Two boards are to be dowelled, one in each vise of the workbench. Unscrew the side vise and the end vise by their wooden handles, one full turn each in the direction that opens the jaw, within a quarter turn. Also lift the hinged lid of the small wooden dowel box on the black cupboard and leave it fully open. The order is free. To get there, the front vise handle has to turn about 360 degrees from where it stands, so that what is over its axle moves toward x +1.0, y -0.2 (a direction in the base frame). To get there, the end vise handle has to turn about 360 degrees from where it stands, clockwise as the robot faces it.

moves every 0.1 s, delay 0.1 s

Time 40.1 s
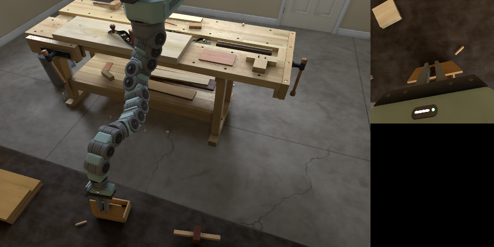C547 R413775376495596473402500518018e438712447

R499504494506500499500
R499503496504500498500
R499503498503500498500
R500502499502500499500
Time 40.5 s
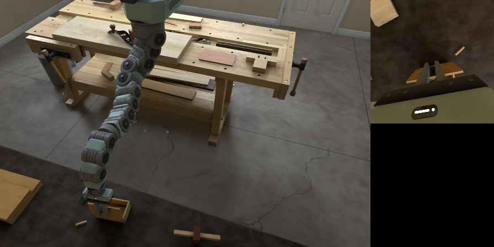C547 R413776373496598481402500519018e430704441

R500502500502500499500e492491496
Re495495499
hold
hold
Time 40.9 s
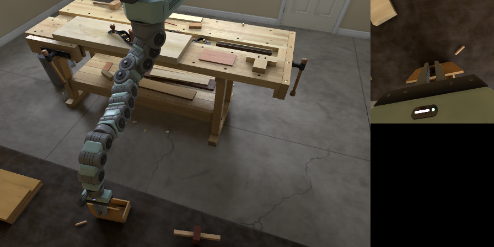C547 R412776373497599483402500519017e426700439

R501501500500500500510
R501500499
hold
R501499500
